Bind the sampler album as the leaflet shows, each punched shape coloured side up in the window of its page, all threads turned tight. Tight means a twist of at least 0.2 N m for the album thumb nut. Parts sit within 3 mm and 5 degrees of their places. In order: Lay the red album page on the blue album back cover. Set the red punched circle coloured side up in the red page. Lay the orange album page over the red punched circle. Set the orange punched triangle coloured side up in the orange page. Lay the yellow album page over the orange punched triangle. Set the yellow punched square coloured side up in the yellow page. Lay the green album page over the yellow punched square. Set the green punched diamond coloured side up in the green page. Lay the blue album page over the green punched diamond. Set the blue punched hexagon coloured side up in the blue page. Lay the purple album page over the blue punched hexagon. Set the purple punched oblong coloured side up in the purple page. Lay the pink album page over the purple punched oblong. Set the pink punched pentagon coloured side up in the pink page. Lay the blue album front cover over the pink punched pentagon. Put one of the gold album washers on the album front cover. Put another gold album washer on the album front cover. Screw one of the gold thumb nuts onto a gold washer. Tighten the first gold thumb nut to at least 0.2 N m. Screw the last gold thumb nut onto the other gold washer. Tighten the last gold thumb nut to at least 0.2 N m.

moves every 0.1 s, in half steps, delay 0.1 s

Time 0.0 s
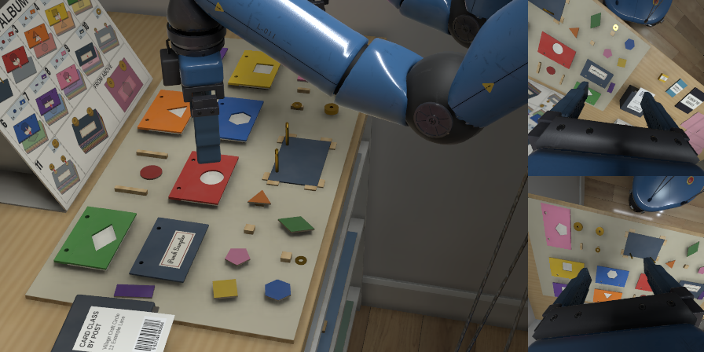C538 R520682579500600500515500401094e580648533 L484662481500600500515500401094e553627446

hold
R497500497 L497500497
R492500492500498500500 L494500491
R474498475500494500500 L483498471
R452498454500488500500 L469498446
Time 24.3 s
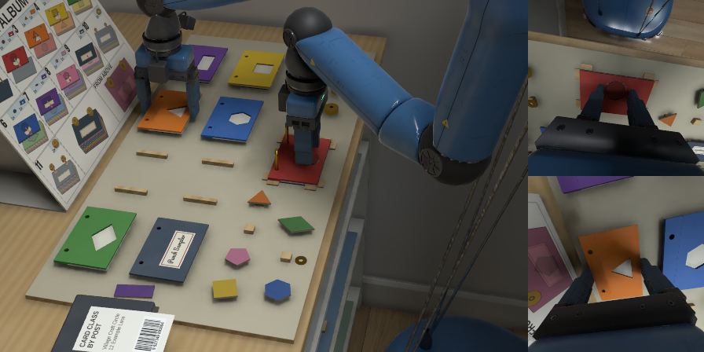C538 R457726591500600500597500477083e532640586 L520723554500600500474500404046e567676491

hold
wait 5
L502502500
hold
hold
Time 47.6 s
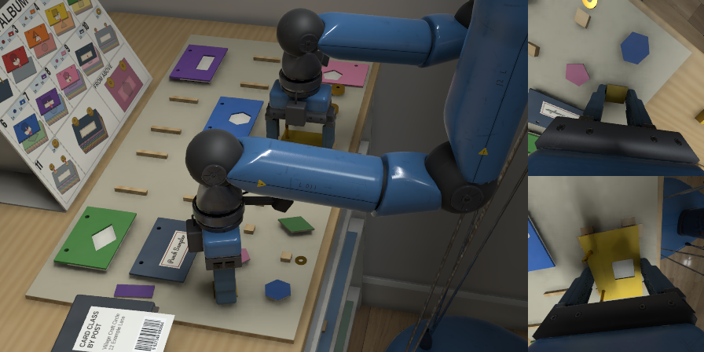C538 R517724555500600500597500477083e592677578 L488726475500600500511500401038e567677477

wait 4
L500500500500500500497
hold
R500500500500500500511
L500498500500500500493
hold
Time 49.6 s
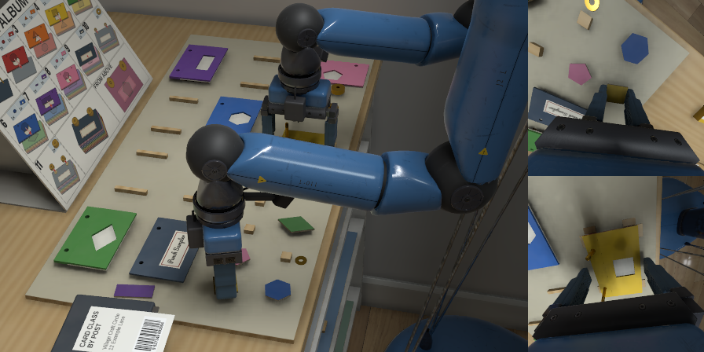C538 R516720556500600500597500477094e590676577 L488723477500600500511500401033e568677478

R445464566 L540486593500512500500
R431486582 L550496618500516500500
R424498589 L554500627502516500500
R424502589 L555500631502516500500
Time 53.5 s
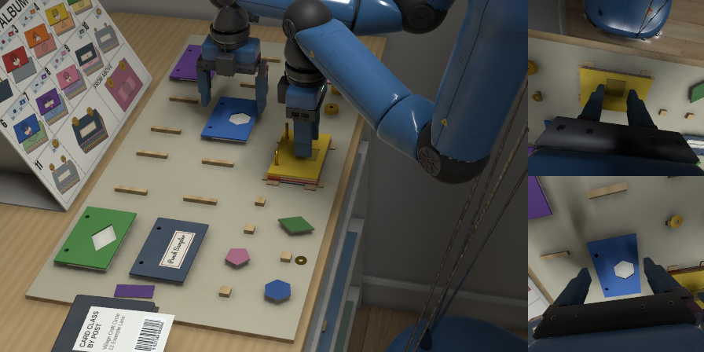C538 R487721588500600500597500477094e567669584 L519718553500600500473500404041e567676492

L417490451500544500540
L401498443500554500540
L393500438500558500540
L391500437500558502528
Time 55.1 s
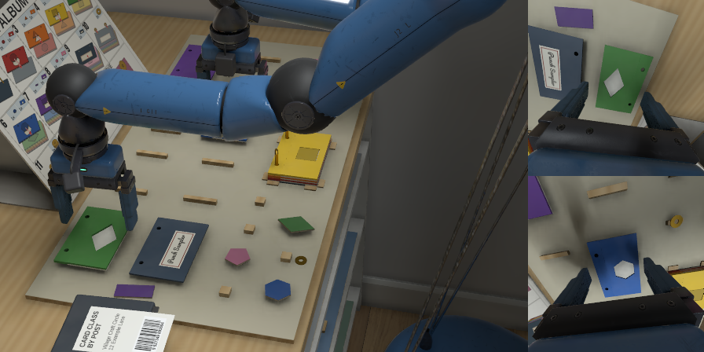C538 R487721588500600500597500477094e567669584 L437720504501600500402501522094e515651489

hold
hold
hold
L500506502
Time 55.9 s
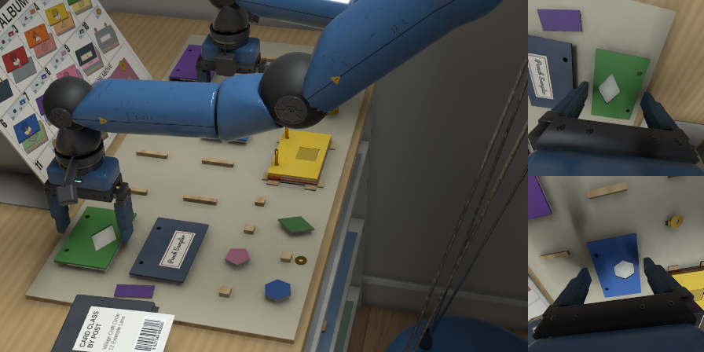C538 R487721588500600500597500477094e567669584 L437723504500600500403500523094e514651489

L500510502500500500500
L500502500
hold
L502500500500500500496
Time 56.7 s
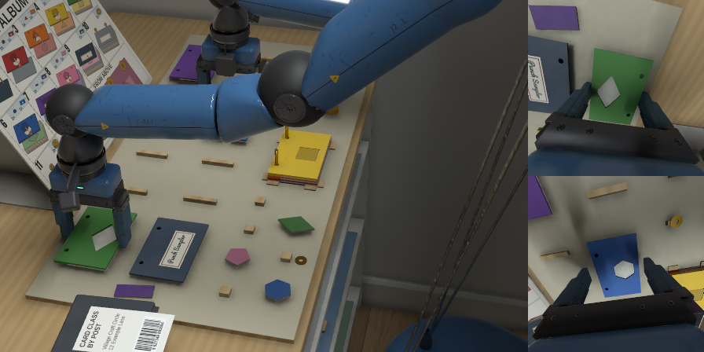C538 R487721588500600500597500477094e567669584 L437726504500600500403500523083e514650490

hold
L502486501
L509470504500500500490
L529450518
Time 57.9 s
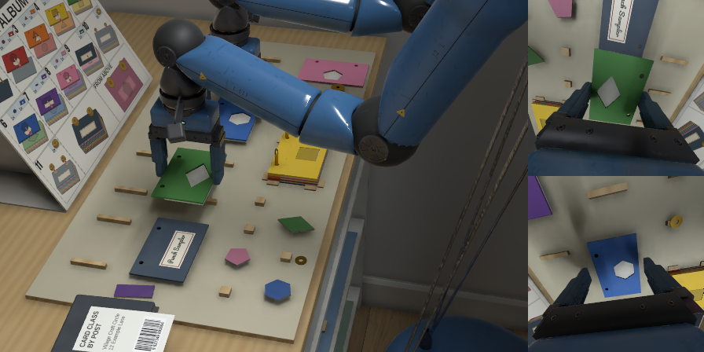C538 R487721588500600500597500477094e567669584 L478713531499600500403499523083e548671494

L617502571
L617500569
L612500568
L603502562
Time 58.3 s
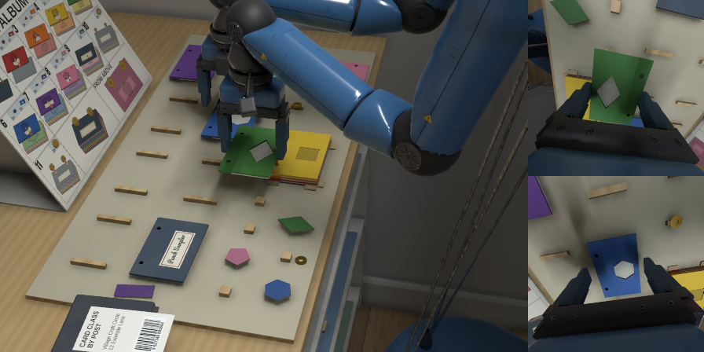C538 R487721588500600500597500477094e567669584 L503713546499600500403499523083e560675494

L586502554
L558500536
L529500518
L512502507
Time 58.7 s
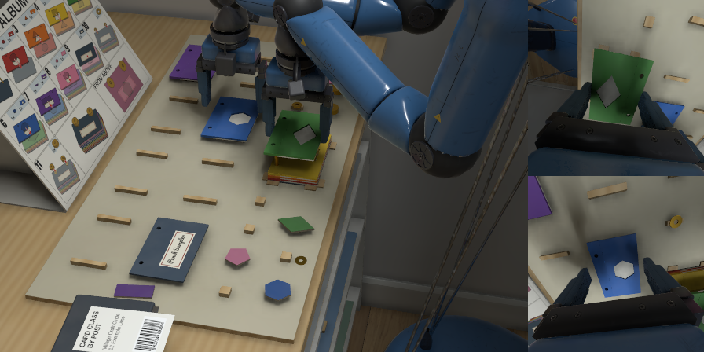C538 R487721588500600500597500477094e567669584 L516713554499600500403500523083e564675494

hold
L500500500
hold
hold
L500502502
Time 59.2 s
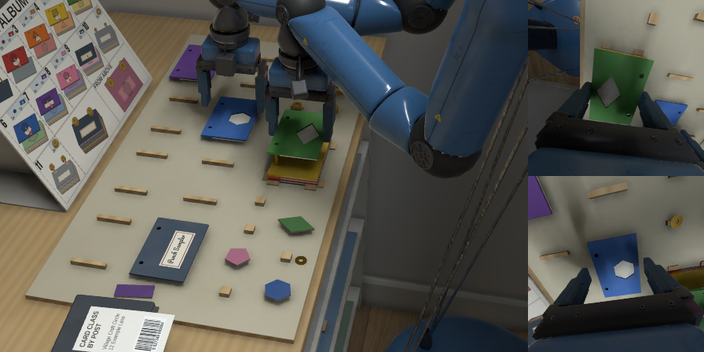C538 R487721588500600500597500477094e567669584 L517713554500600500403500523083e565675494

L500506502500498500500
L500510500
L500512500
L500514500
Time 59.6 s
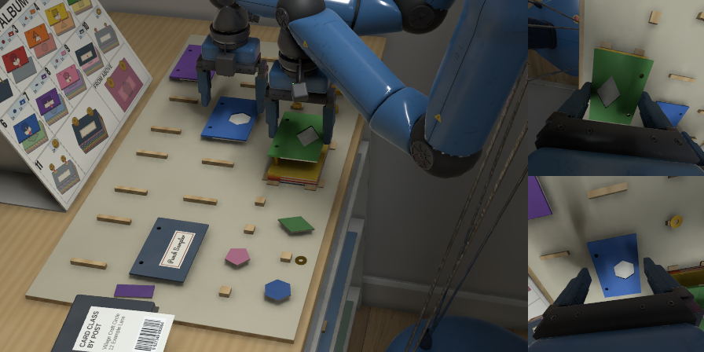C538 R487721588500600500597500477094e567669584 L517715555500600500403500522083e565675494

L502518500
L502524500
L500526500
L500522500
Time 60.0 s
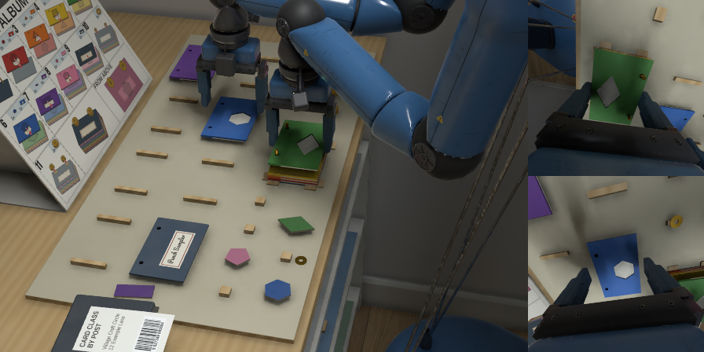C538 R487721588500600500597500477094e567669584 L517721555500600500403500522083e566676493

L500516500
L500508500
L500504500
hold
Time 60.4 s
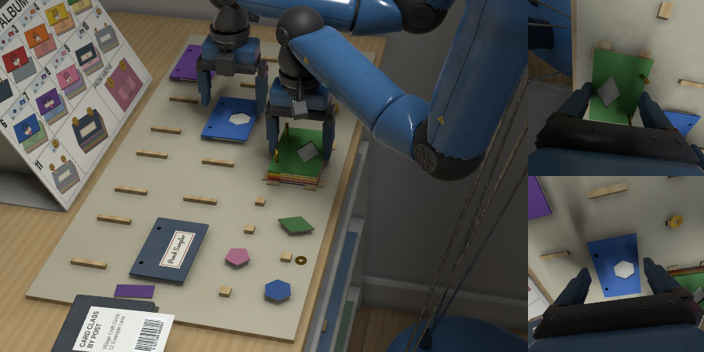C538 R487721588500600500597500477094e567669584 L517723555500600500403500522083e566676493

hold
L500500500500500500511
hold
hold
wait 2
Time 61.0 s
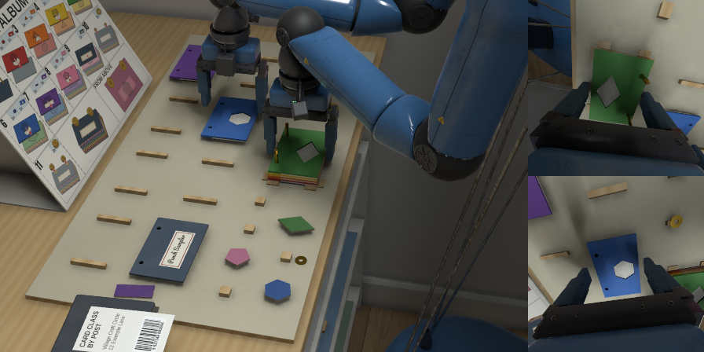C538 R487721588500600500597500477094e567669584 L517723555500600500403500522094e566676493

hold
L500486500
L501470498500500500460
L501458494500496500460
L498454484500492500460
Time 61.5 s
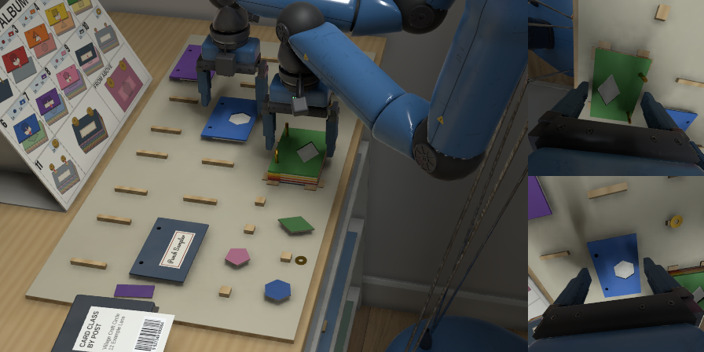C538 R487721588500600500597500477094e567669584 L517720555500600500403500522094e566676493

L497468460500480500460
L495488433500464500471
L493500409500452500500
L492500395500446500500
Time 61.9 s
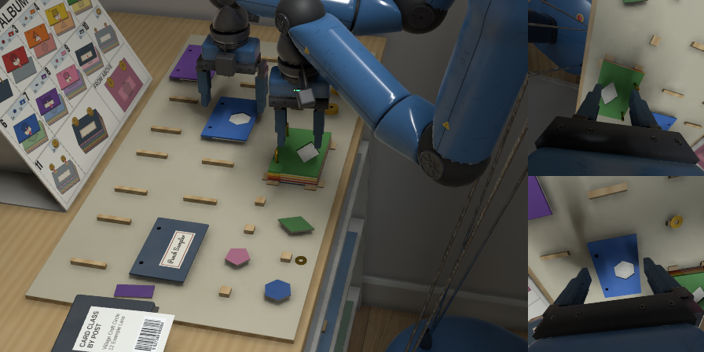C538 R487721588500600500597500477094e567669584 L516713546500600500400500506043e568676489

L493500391500444498500
L494504393498444499500
L492520405498448500500
L494532419498456500500
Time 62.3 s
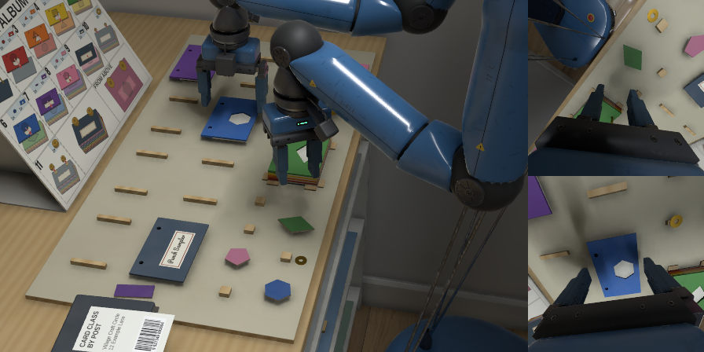C538 R487721588500600500597500477094e567669584 L515714523501600501406501465042e577678478

L496532446498472500500
L498526472498486500500
L500516490
hold
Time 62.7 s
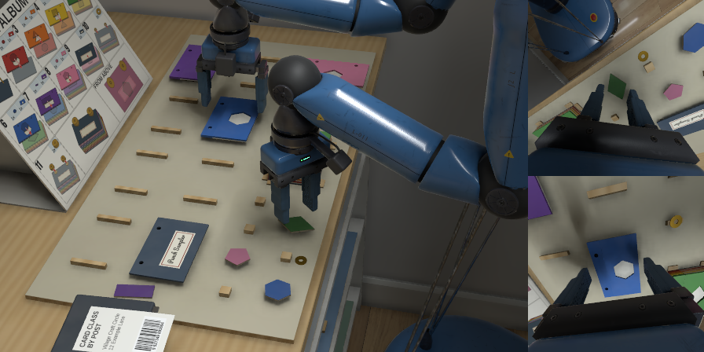C538 R487721588500600500597500477094e567669584 L514720510501600500417501445042e583677475

hold
hold
L500504500
L500510500
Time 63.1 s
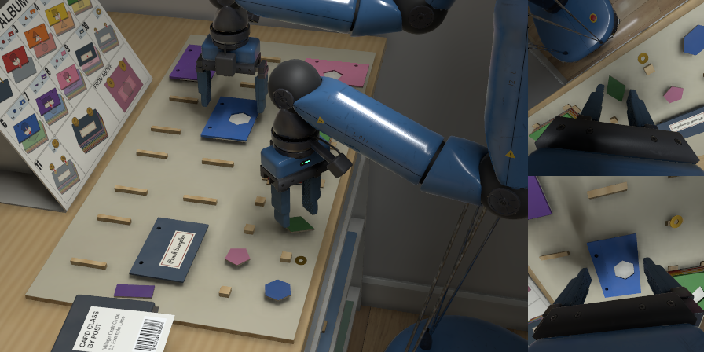C538 R487721588500600500597500477094e567669584 L514721510500600500417500444042e584677475

L500518500
L500520500500500502496
L500516500
L502508500500500500500
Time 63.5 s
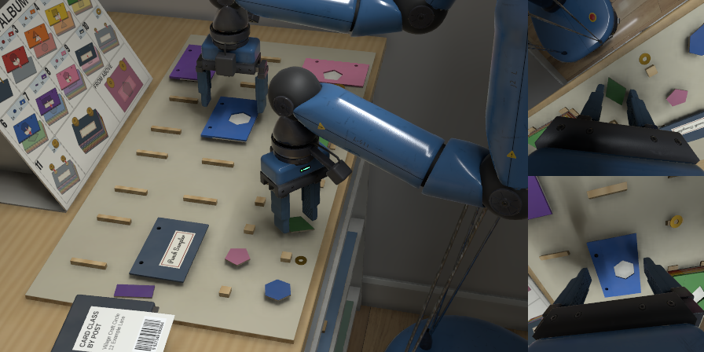C538 R487721588500600500597500477094e567669584 L514724510500600500417500444042e584677474

L502504500
hold
L500500500500500500496
hold
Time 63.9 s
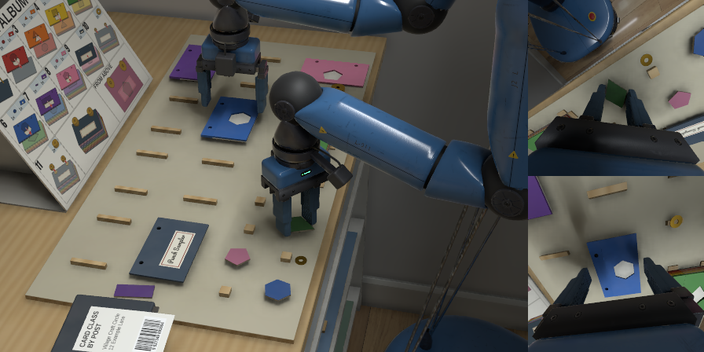C538 R487721588500600500597500477094e567669584 L514726510500600500417500444038e585677474

L500500500500500500496
hold
L500500500500500500496
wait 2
L500488502500502500500
L502476508500506500500
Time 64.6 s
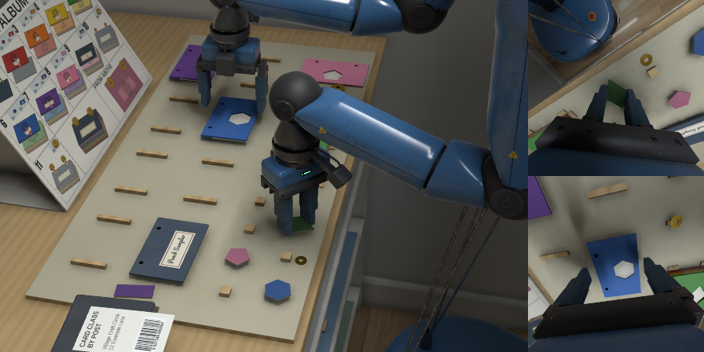C538 R487721588500600500597500477094e567669584 L514725510500600500417500445033e584677474

L505468530500526500500
L508470554500550500500
L511482582500574500500
L514494604500594498500
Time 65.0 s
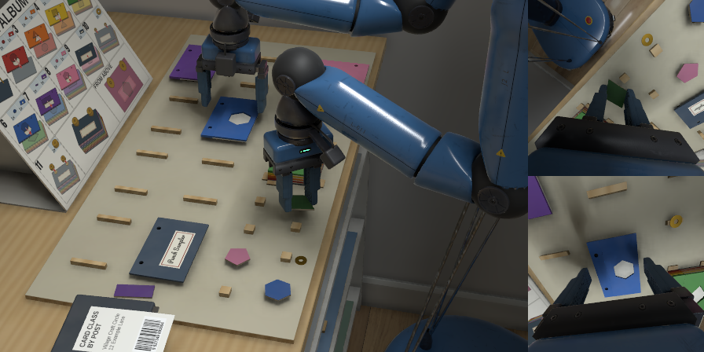C538 R487721588500600500597500477094e567669584 L515719519499600500405499469033e581678475

L516498613500604498500
L518500613502604500500
L518500603502596500500
L514498585502580500500
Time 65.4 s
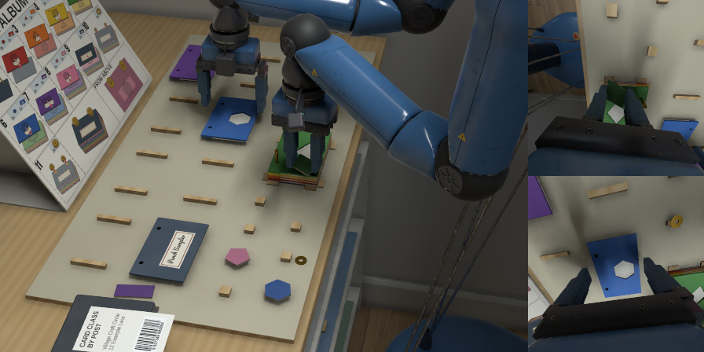C538 R487721588500600500597500477094e567669584 L519719546500600499414500551033e570677487

L509498555502552500500
L505500530502528500500
hold
hold
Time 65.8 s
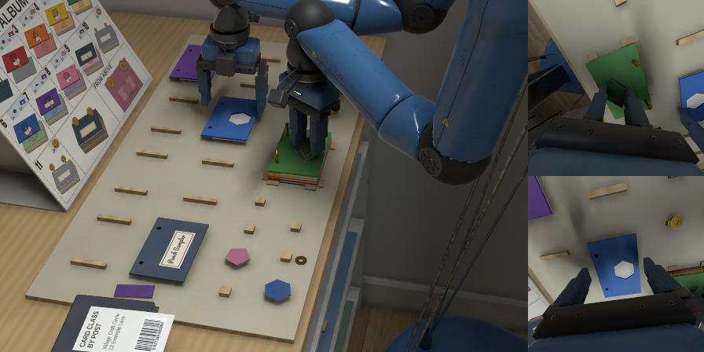C538 R487721588500600500597500477094e567669584 L520719554500600500431500572033e567676491

L500500500500500500500
hold
hold
R500506500 L498504500
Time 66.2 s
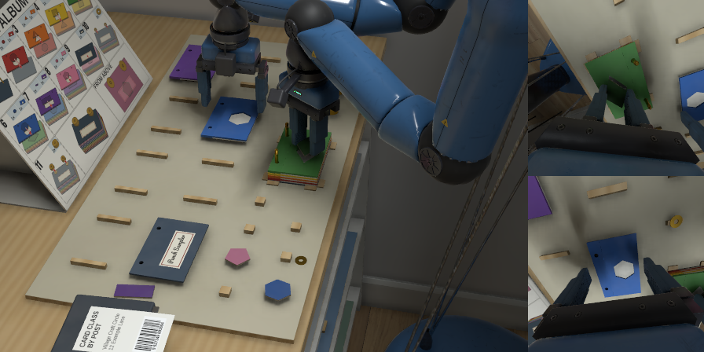C538 R487721588500600500597500477094e567669584 L520719554500600500431500572033e567676491

R502512500 L498508499
R502518500 L500510498
R500520500500500500494 L502510500
R500516500 L500506500
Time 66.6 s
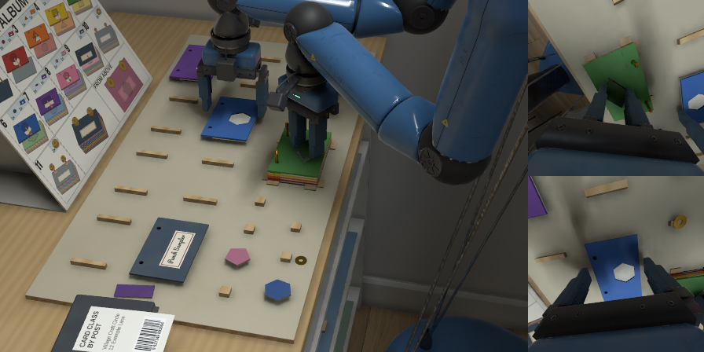C538 R487724588500600500597500477094e567669584 L520721554500600500431500572033e567676491

R500508500 L500504500
hold
hold
hold
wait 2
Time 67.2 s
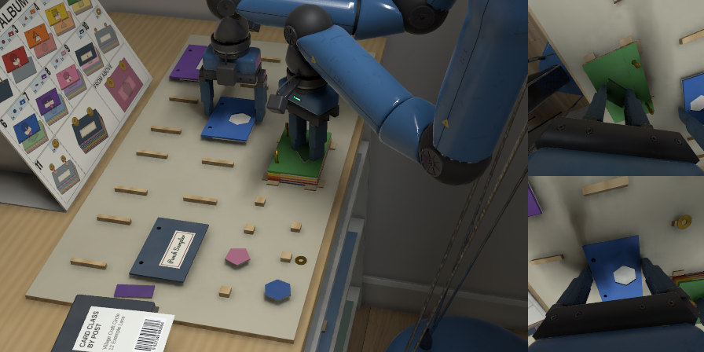C538 R487725588500600500597500477088e567669584 L520722554500600500431500572033e568676491

hold
R500500500500500500497
hold
L500498500500500500510
L500500500500500500508
R500500500500500500489 L500500500
hold
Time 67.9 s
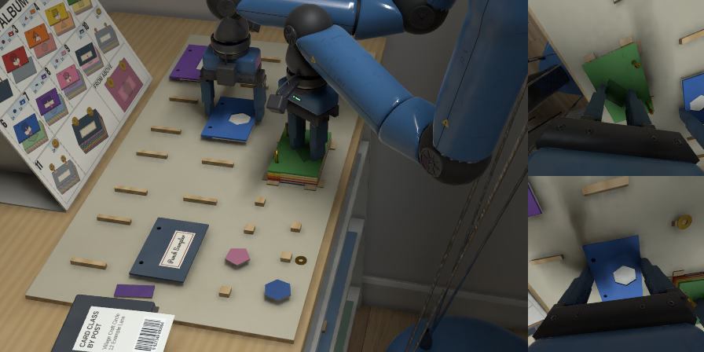C538 R487726588500600500597500477083e567669584 L520722554500600500431500572043e567676491

hold
hold
hold
R500498500500500500490
hold
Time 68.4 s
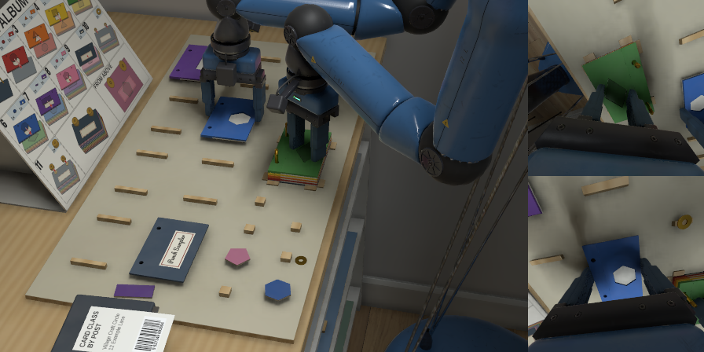C538 R487726588500600500597500477083e567669584 L520722554500600500431500572041e567676491

hold
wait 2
L500496500
R502498500 L500492500
R502486500 L499492494500498500500
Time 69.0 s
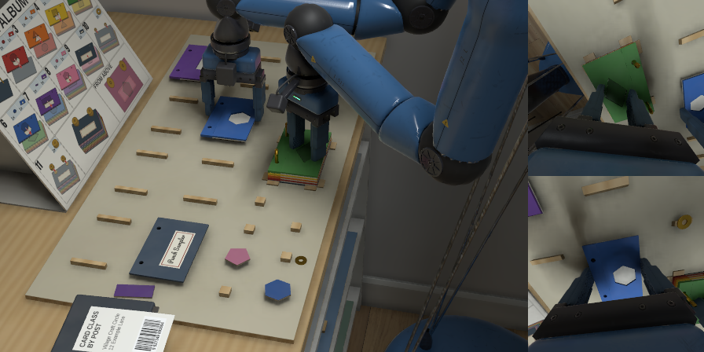C538 R487725588500600500597500477083e567669584 L520721554500600500431500572041e567676491

R507472494 L498492482500494500504
R520450479 L493496452500484500500
R536440461 L486498421500476500500
R556456440 L482500395500470500500
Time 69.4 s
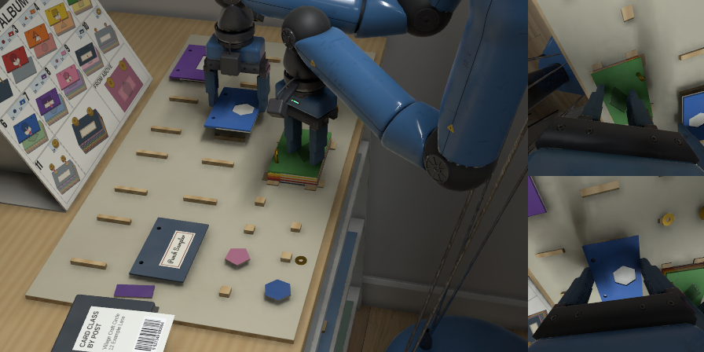C538 R490717585500600500597500477083e569670583 L518720547500600500425500566041e569677488

R571480426 L480500379500464500500
R578494420 L479500373500462500500
R580500418 L479500373498462500500
R572502428 L477500374498462500500
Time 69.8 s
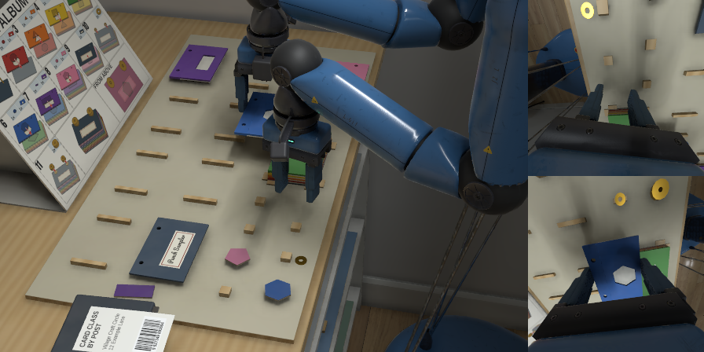C538 R506713569500600500597500477083e581674579 L514720520500600501410500544045e578678477

R560502441 L477500374498462500500
R540502460 L477500374498462500500
R520502479 L477500376498462500500
R506500490 L478502386498466500500
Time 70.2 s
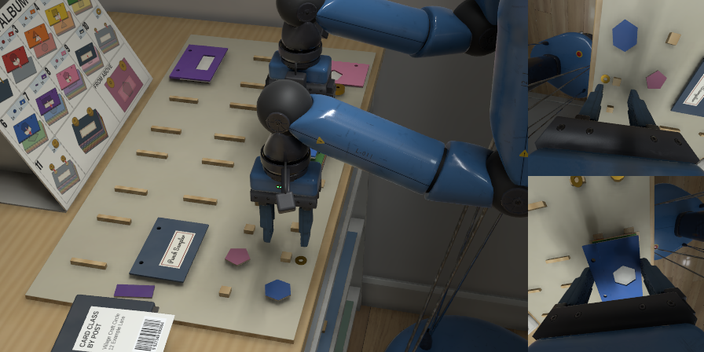C538 R517713559500600500597500477083e591676578 L510720493500600501401500516045e586677476

L482502406496472501500
L488502437496482501500
L492504467498490500500
L497502488
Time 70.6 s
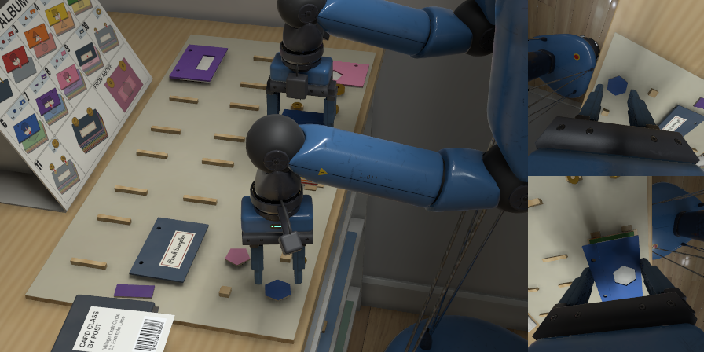C538 R517713558500600500597500477083e591676578 L507721475500600501400500498045e585677478

hold
L500500500
hold
hold
hold
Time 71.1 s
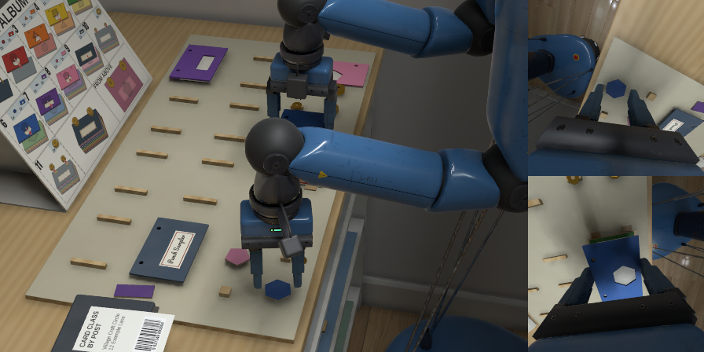C538 R517713558500600500597500477083e591676578 L507721474500600500400500497045e585677478

R502502500
R502506500
R500510500
R500512500500500502500
R500518500 L500504500
